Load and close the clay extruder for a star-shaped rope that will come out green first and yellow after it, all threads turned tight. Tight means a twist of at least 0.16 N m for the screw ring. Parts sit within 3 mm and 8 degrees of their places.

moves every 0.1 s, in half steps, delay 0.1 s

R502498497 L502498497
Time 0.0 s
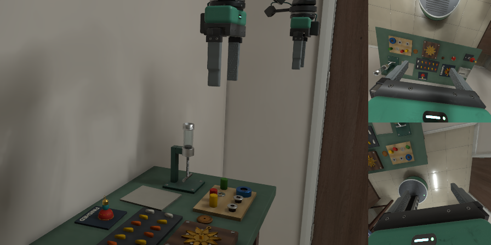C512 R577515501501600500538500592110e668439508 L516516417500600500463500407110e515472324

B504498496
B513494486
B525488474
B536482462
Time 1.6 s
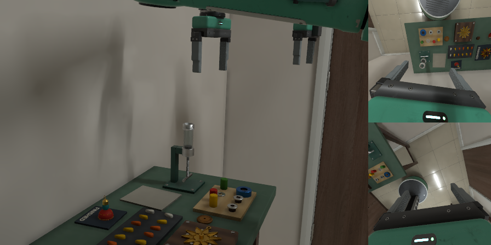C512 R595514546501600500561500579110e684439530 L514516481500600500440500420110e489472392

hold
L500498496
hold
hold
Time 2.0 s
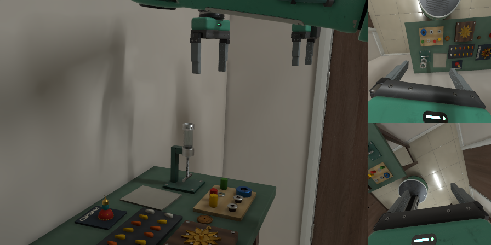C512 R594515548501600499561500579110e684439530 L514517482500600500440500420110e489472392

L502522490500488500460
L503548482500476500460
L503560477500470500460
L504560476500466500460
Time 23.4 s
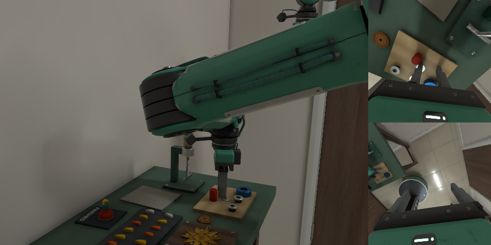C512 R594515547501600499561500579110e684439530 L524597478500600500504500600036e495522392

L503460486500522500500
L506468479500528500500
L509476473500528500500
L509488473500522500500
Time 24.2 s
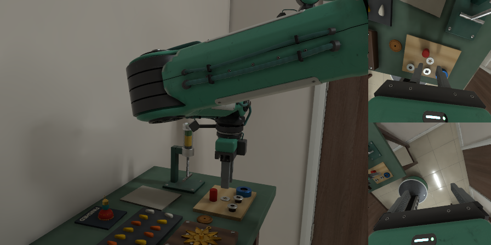C512 R594515547501600499561500579110e684439530 L526589471500600500529500596036e490516388

L501498498
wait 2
L498518499
L498536499
L500544500
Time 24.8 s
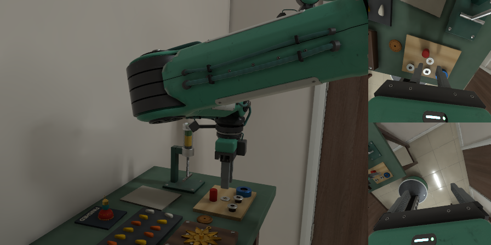C512 R594515547501600499561500579110e684439530 L526591471500600500529500596036e490516388

L500540500
L501526498
L502512496
L502504496
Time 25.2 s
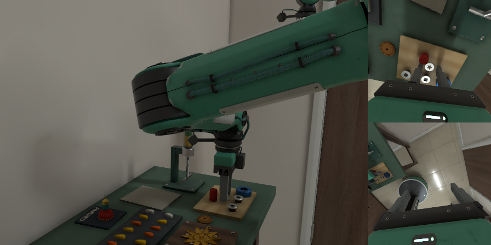C512 R594515547501600499561500579110e684439530 L526599472500600500529500596036e492521388

hold
hold
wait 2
L501498498500502500488
hold
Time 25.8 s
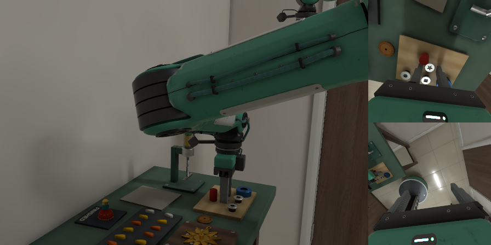C512 R594515547501600499561500579110e684439530 L526600471500600500529500596036e492521388

hold
hold
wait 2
L499476497
L498450499
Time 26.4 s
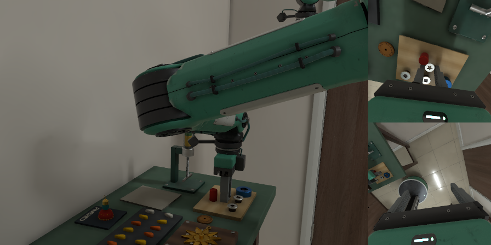C512 R594515547501600499561500579110e684439530 L526599471500600500530500595025e492521388

L496422500500504500500
L494404504500508500500
L489398511500514500500
L483400515500522500500
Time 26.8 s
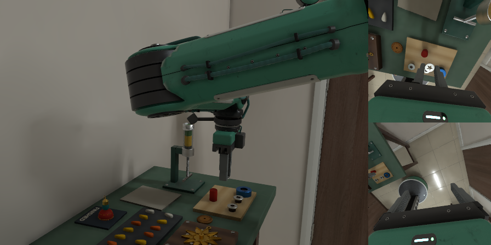C512 R594515547501600499561500579110e684439530 L525582473500600500534500594025e490513388

L476402522500526500500
L471404529500528500500e498440521
L463412537500528500500
L455422546500530500500
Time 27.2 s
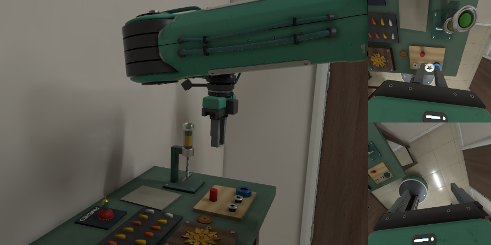C512 R594515547501600499561500579110e684439530 L519562478500600500552500586025e488501391

L447438556500528500500
L442452563500526500500
L443476559500522500500
L448496552502518501500
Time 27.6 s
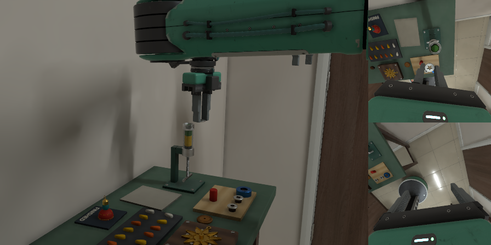C512 R594515547501600499561500579110e684440530 L508550491500600500568500574025e491493398

L464512535502512501500
L480518518502508501500
L492514503
hold
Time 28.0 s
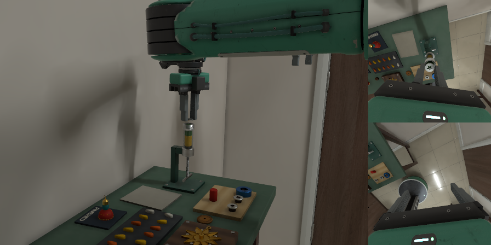C512 R594515547501600499561500579110e684439530 L501552498500600500574500568025e495493405

hold
hold
L501500498
L501502498
L501506498
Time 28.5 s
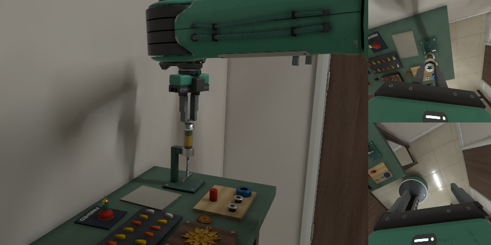C512 R594515547501600499561500579110e684440530 L501553498500600500574500568025e495494405

L501508498
L501508498
L502506496
L502504496
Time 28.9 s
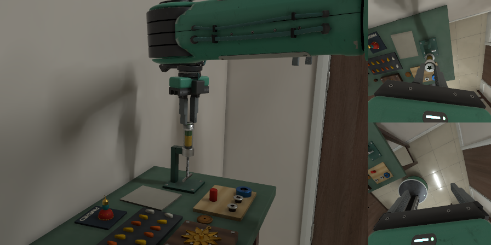C512 R594515547501600499561500579110e684440530 L501554498500600500574500568025e495495405

L502498496
hold
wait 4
L501498498500500500528
hold
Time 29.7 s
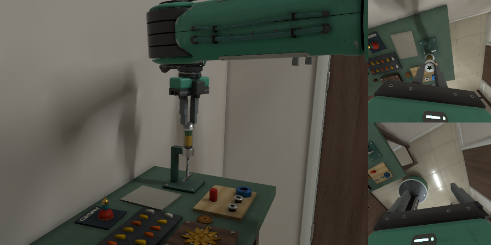C512 R594515547501600499561500579110e684440530 L501555498500600500574500568025e495495405

hold
hold
hold
hold
L513482490500490500500
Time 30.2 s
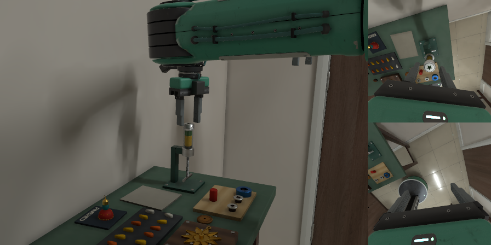C512 R594515547501600499561500579110e684440530 L501555499500600500574500568053e496495405

L529472482500480500500
L547488474500472500500
L558518470500468500500
L556536469500466500500
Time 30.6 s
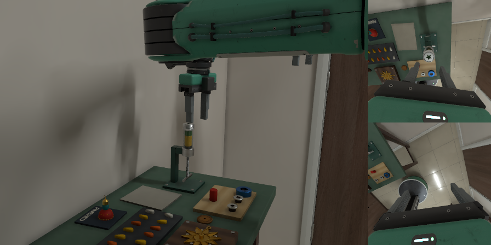C512 R594515547501600499561500579110e684440530 L508552495500600500562500578053e494494403

L550540473500464500500
L547542474500464500500
L544540477501464498500
L542540476501464498500
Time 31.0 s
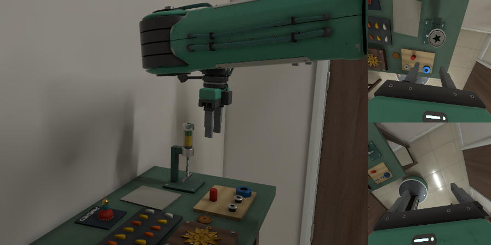C512 R594515547501600499561500579110e684440530 L519561490499600500540500592053e493499401

L542542476500464500500
L540544477500464500500
L541546480500462500500
L541546480500464500500
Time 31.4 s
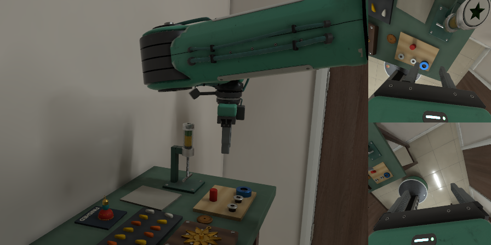C512 R594515547501600499561500579110e684440530 L528571486500600500513500599053e493505400

L541552478500464500500
L540556477500466500500
L539556479500470500500
L528548483500478500500
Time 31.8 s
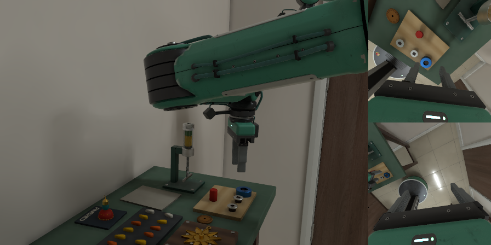C512 R594515547501600499561500579110e684440530 L536583482500600500487500599053e495513399

L515534489500486500500
L507516494501492498500
hold
L501498498500500500500
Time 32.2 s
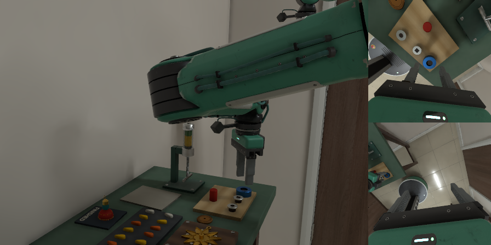C512 R594515547501600499561500579110e684439530 L539589480500600500477500597053e497518399

hold
hold
hold
L499512497
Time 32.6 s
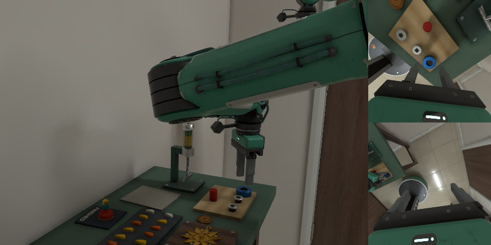C512 R594515547501600499561500579110e684439530 L539589480500600500478500597053e497518399

L500526496
L502536496
L501534498
L501530498
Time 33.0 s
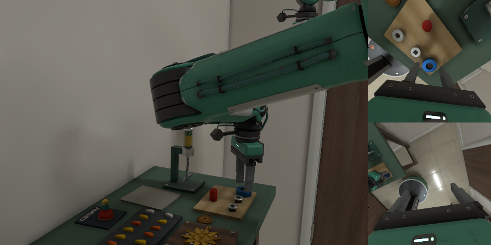C512 R594515547501600499561500579110e684439530 L539595480500600500478500597053e498521399

L502520496
L500508496
L499502497
hold
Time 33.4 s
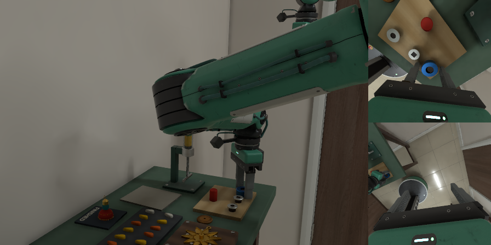C512 R594515547501600499561500579110e684439530 L539599480500600500478500597053e499523399

hold
hold
L501498498500500500484
hold
hold
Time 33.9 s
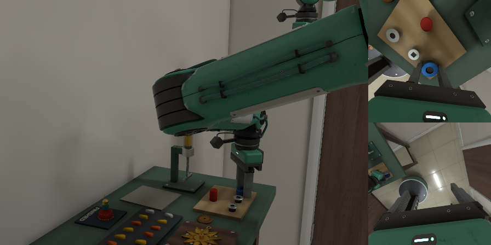C512 R594515547501600499561500579110e684439530 L539599480500600500478500597041e499523399

hold
L499484497502502501495
L499462497502504501500
L496434500500508500500
L490412503498512499500
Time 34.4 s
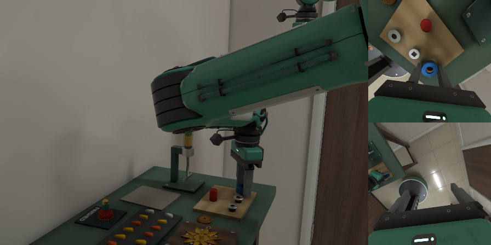C512 R594515547501600499561500579110e684439530 L539596480500600500479499598041e498522399

L483400506500516500500
L475398509500518500500
L467402512500520500500
L456406519500522500500
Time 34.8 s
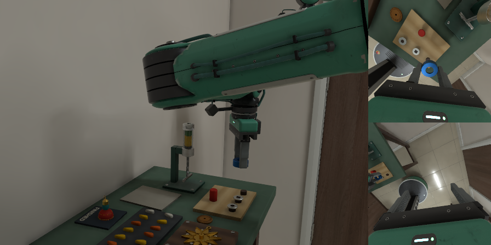C512 R594515547501600499561500579110e684440530 L536576482500600500490500599041e494511399

L445414523500522500500
L437424528500520500500
L428434533500520500500
L419446538500518500500
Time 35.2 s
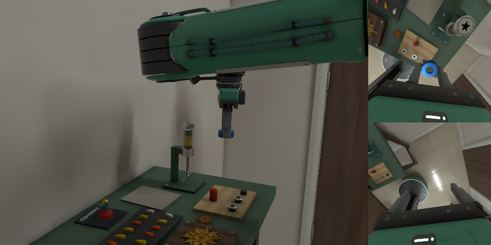C512 R594515547501600499561500579110e684439530 L524558487500600500506500600041e493500400

L420466537500516500500
L424484534502514501500
L437500528502510501500
L456506519502506501500
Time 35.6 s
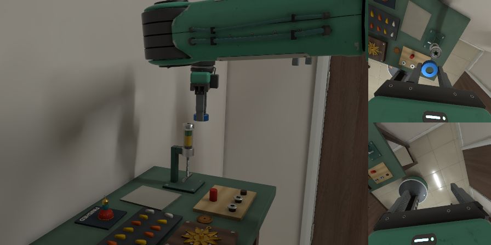C512 R594515547501600499561500579110e684440530 L507550495501600500518500598041e494495403

L477508508
L493502501
hold
hold
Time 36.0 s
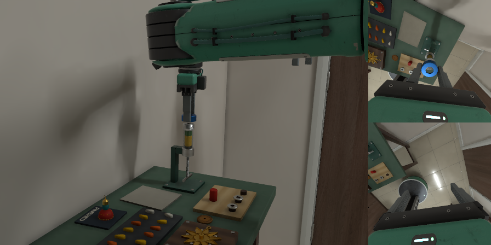C512 R594515547501600499561500579110e684440530 L501552498500600500521500598041e495495405

hold
L499504497
L499510497
L499514497
L502512496
